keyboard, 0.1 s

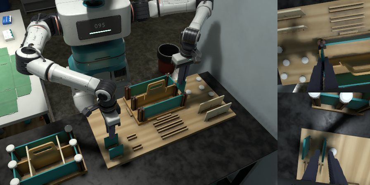R -98 862 588, 0 100 0, -43 0 90, 22. L 229 814 862, 0 100 0, -90 0 -43, 5. Base. Camera 986, 2 72 69, 100 -2 0

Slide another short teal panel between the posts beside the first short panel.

R> f3 L> f5 x5
